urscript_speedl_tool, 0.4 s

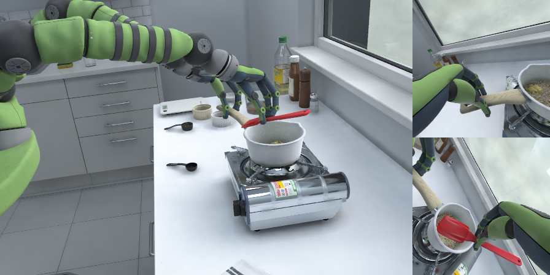R 115 377 947, 35 92 -19, 78 -17 61, 10, tips 14 28 147, 22 52 144, 6 53 144. L 31 435 1161, 28 95 -13, -77 14 -63, 28, tips 15 -20 147, 23 -62 143, 6 -64 144. Camera 642, -4 41 91, 100 10 0

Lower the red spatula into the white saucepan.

speedl(in_tool([0.053, 0.079, 0.132, -0.15, -0.11, -0.34]), a=5) # right
rq_move(255) # right
set_thumb([0.000, 0.000, 0.000]) # right
set_index([0.000, 0.000, 0.000]) # right
set_middle([0.000, 0.000, 0.000]) # right
speedl(in_tool([0.001, 0.000, 0.000, 0.00, 0.00, 0.00]), a=5) # left
rq_move(226) # left
set_thumb([0.000, 0.000, 0.000]) # left
set_index([0.000, 0.000, 0.000]) # left
set_middle([0.000, 0.002, -0.003]) # left
